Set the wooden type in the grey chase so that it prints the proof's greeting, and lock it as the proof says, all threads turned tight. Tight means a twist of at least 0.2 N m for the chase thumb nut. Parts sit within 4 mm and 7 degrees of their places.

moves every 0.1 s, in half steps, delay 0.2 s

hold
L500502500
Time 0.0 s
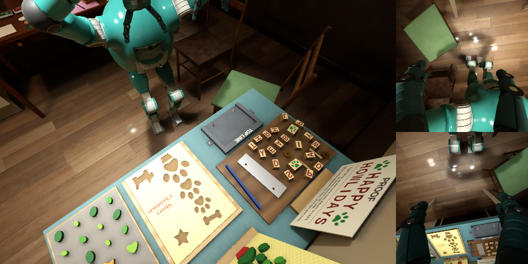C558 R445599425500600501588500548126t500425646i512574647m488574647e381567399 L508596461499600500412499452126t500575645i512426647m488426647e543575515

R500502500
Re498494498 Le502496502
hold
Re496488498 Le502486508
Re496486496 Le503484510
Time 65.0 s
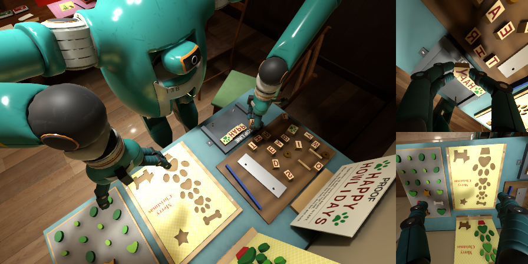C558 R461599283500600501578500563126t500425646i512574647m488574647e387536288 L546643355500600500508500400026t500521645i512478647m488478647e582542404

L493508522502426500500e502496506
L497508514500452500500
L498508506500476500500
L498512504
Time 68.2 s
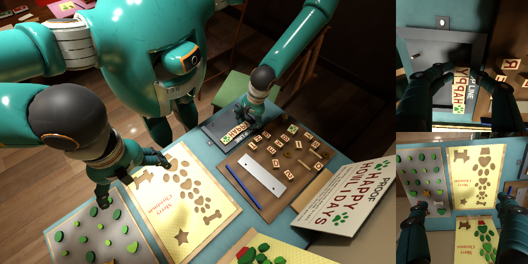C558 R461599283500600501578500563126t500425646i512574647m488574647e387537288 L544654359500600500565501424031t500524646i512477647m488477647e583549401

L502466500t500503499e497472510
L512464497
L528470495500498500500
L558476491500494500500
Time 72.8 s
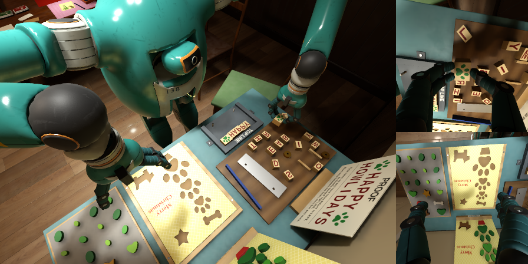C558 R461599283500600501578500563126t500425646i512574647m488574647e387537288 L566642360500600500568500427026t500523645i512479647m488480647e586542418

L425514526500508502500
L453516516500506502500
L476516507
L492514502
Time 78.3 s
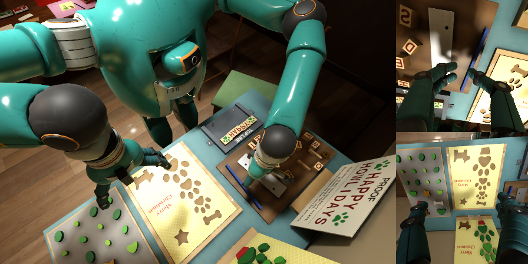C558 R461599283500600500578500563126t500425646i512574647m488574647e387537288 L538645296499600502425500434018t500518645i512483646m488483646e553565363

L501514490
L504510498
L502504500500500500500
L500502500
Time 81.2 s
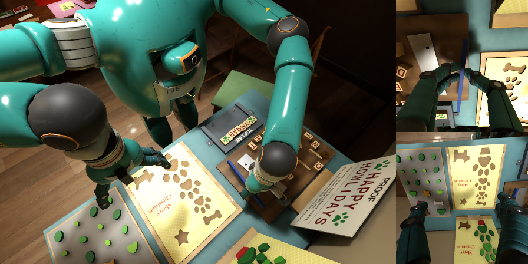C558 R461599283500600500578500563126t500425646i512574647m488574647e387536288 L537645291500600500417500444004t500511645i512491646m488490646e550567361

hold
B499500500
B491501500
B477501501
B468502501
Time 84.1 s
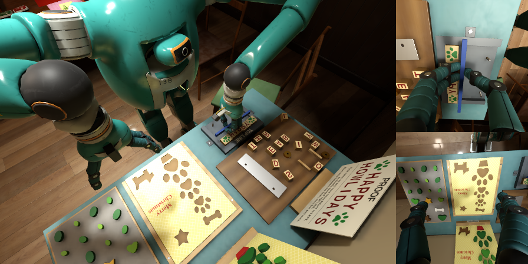C558 R454599293500600501578500563126t500425646i512574647m488574647e380537298 L522646354500600500446500584004t500511645i512491646m488490646e571555400

L500516508
L500508500502500500500
hold
hold
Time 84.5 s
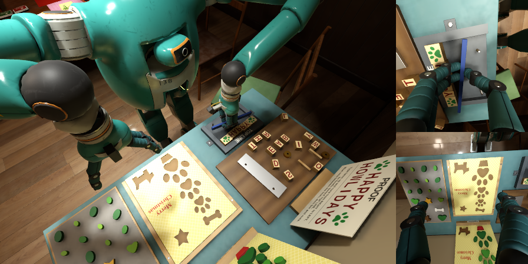C558 R454599293500600500578500563126t500425646i512574647m488574647e380537298 L522649358500600500456500590004t500511645i512491646m488490646e572556400

hold
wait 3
L502510500500498500500
L504518500500496500500
L504518502
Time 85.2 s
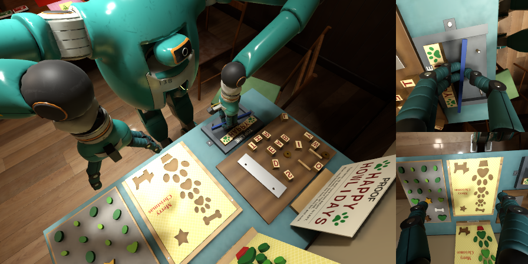C558 R454599293500600500578500563126t500425646i512574647m488574647e380537298 L521649358500600500455500590004t500511645i512491646m488490646e572557400

L502514500
L500514500
L500512500
L500512500
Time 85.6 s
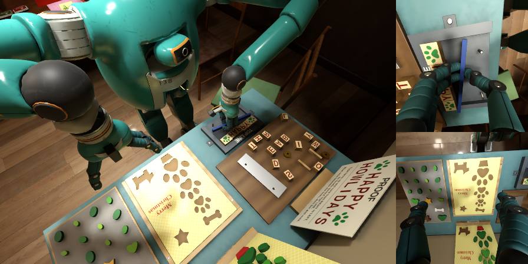C558 R454599293500600501578500563126t500425646i512574647m488574647e380537298 L522653358500600500454500589004t500511645i512491646m488490646e572560400

L500512500
L500510500
L500506500
hold
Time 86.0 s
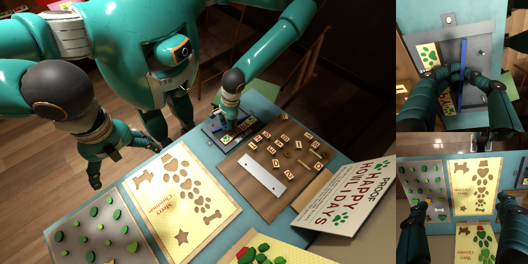C558 R454599293500600501578500563126t500425646i512574647m488574647e380537298 L522655358500600501454499589004t500511645i512491646m488490646e572561399

hold
Lt500494497i500504498m500504498
Lt500498499i500501499m500501499
Lt500501500i500499500m500499500
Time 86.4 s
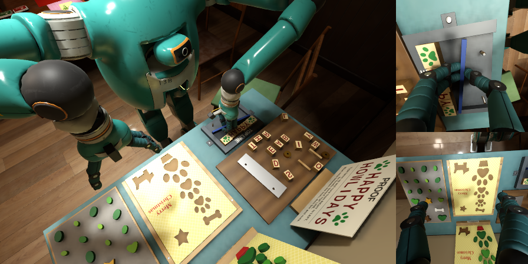C558 R454599293500600501578500563126t500425646i512574647m488574647e380537298 L522656358500600500454500589004t500511645i512491646m488491646e572561399

Lt500502500i500498500m500497500
Lt500503500i500497500m500496500
Lt500503500i500497500m500495501
hold
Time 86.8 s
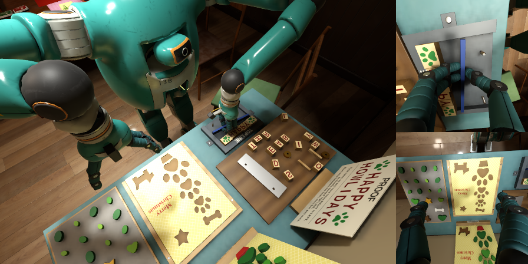C558 R454599293500600501578500563126t500425646i512574647m488574647e380537298 L522656358500600500454500589008t500514645i512488646m488491645e572561399

Lt500501500m500494502
L500504500498500500500t500503500i500496500m500490502
L496502498486496493500i500496500m500489502
L494498496475492487500t500503500i500495500m500489502
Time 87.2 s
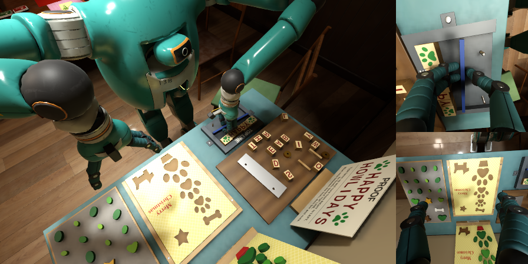C558 R454599293500600500578500563126t500425646i512574647m488574647e380537298 L522656358500600500454500589011t500516645i512486647m488489645e572561399

L492492496469488482500t500504500i500495500m500488502
L492492498467486480500t500504500i500496500m500489501
L492494500469484482500t500505500i500495500m500493500
L496496498473484483500t500504500i500496500m500499499
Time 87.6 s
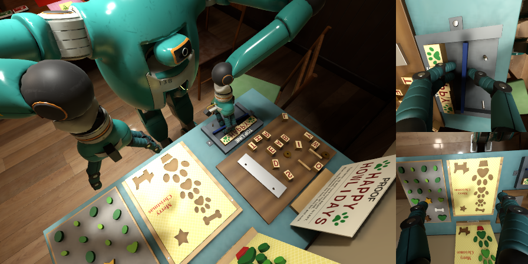C558 R454599293500600500578500563126t500425646i512574647m488574647e380537298 L521655357512597481449523583025t500521646i512481647m488477647e571562399

L500498498481484489500t500505500i500495500m500500499
L502500496492486494500t500505500i500495500
L504502494498492498500i500496500m500498500
L506504494
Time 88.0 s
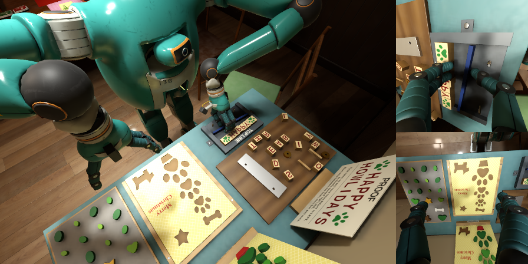C558 R454599293500600500578500563126t500425646i512574647m488574647e380537298 L521654356525591467444541571035t500526646i512475647m488473646e569567395

L506504494
L508502492
L511500485
L513500483
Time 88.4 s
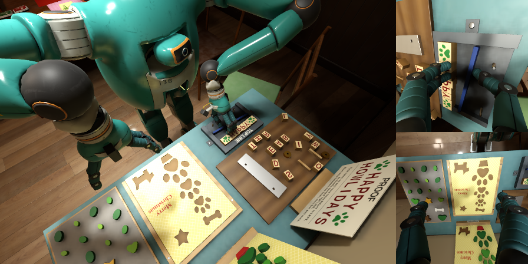C558 R454599293500600500578500563126t500425646i512574647m488574647e380537298 L522655354527591468442542570040t500529646i512472647m488472646e569568395

L513500483e500488502
L515500483
L515500483
R500502500 L513502485
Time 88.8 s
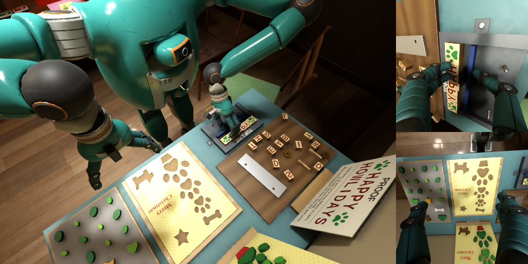C558 R454599293500600500578500563126t500425646i512574647m488574647e380536298 L525654351526591467442542570040t500529646i512472647m488472646e569566396

L509500487
L507500490
Lt500501500
hold
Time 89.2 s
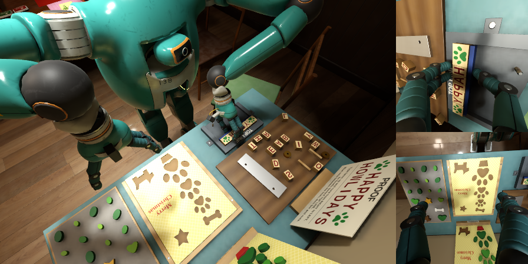C558 R454599293500600501578500563126t500425646i512574647m488574647e380537298 L527654348526591468442542570040t500529645i512472647m488472646e570565396

hold
L500492502508500506500t500499500
L498482504519500515500
L498472502525500521500
L504466500527500523500
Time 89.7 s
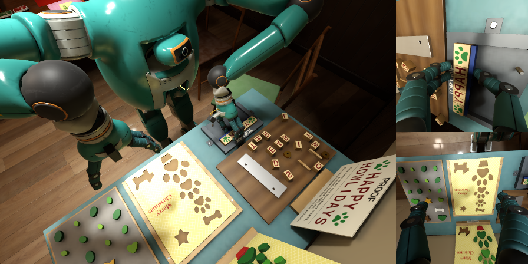C558 R454599293500600501578500563126t500425646i512574647m488574647e380537298 L528654348525592470442539571041t500530646i512472647m488472646e570564396

L518464495521502517500
L539468488513504511500
L581480480515508509500
L615492472517512511500
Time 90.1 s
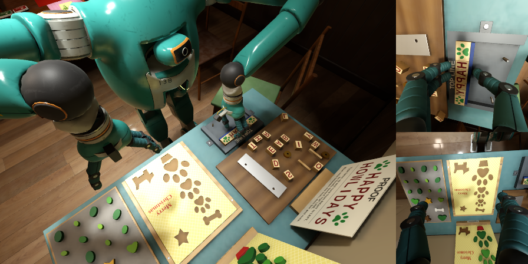C558 R454599293500600500578500563126t500425646i512574647m488574647e380537298 L529646348510599488438516577040t500529646i512472647m488472646e572555402

L605506474515512511500
L573514482512510507500
L536516490506506504500
L510514497
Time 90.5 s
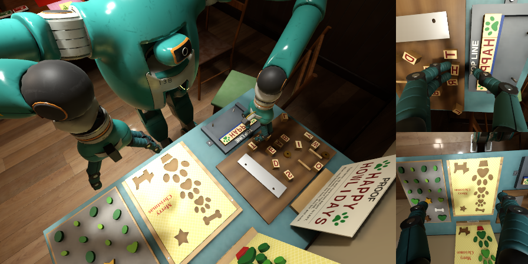C558 R454599293500600501578500563126t500425646i512574647m488574647e380537298 L550645343501600498443502582040t500529646i512472647m488472646e575557407

L500510500
hold
hold
hold
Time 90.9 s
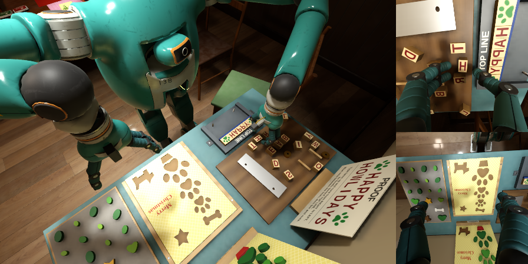C558 R454599293500600500578500563126t500425646i512574647m488574647e380537298 L553647342500600500444500583040t500529646i512472647m488472646e575559406

hold
L500498500
L500496500
L500494500
L500492500
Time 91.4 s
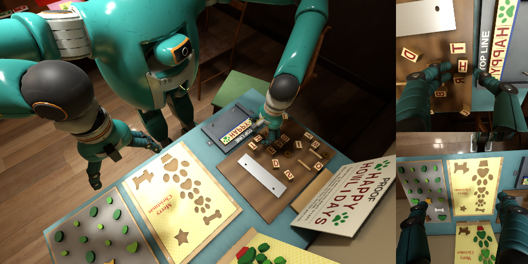C558 R454599293500600500578500563126t500425646i512574647m488574647e380537298 L553647342500600500444500583040t500529646i512472647m488472646e575559406

hold
hold
hold
B503502500
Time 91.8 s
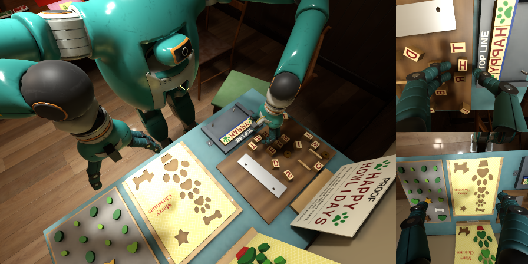C558 R454599293500600501578500563126t500425646i512574647m488574647e380537298 L553646342500600500444500583040t500529646i512472647m488472646e575558407

B511505499
B518509498
B516508499
hold
hold
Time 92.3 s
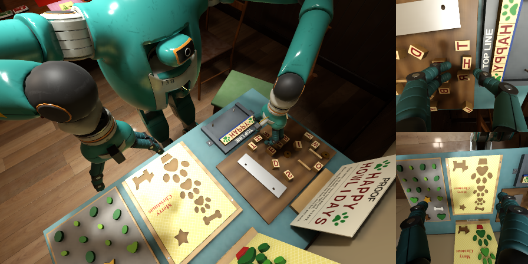C558 R458599291500600500578500563126t500425646i512574647m488574647e384536297 L556646340500600500445500583040t500529646i512472647m488472646e579558405

hold
hold
hold
hold
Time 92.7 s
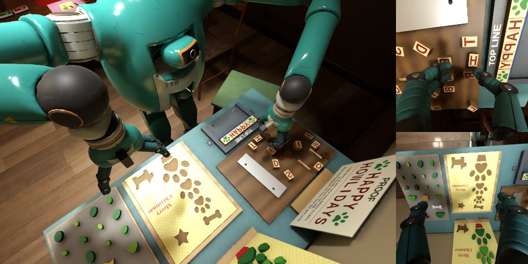C558 R459599290500600500578500563126t500425646i512574647m488574647e386536296 L558645340500600500445500583040t500529646i512472647m488472646e581558404

hold
hold
hold
hold
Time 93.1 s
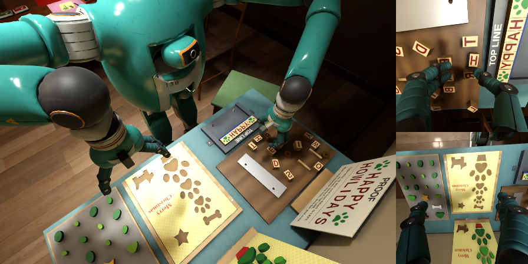C558 R460599290500600500578500563126t500425646i512574647m488574647e386537296 L559646339500600500445500583040t500529646i512472647m488472646e581558404

L492498504
L481494511
L475496513
L473502513
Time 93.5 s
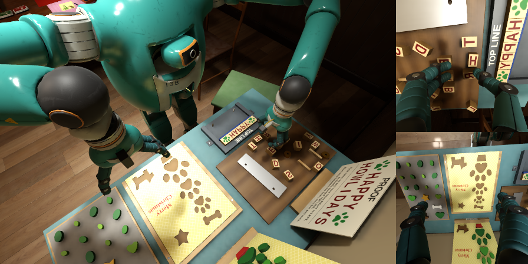C558 R460599290500600501578500563126t500425646i512574647m488574647e386537296 L558646340500600500445500583040t500529646i512472647m488472646e581558404

L482510509
L494512504
L500510502
L500504500
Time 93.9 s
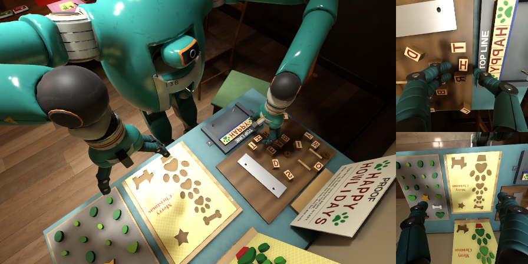C558 R460599290500600501578500563126t500425646i512574647m488574647e386537296 L553646342500600500445500583040t500529646i512472647m488472646e581558404

hold
hold
hold
L498510500t500495500i500505500m500505500
L498518502
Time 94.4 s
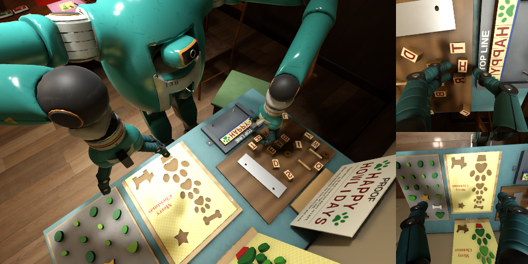C558 R460599290500600501578500563126t500425646i512574647m488574647e386537296 L553648342500600500445500583040t500529646i512472647m488472646e581558404

L498524502t500499500i500501500m500501500
L498522500500498500500t500496499i500503499m500503499
L500518500t500499500i500501500m500499500
L502512500t500496499i500503499m500503499
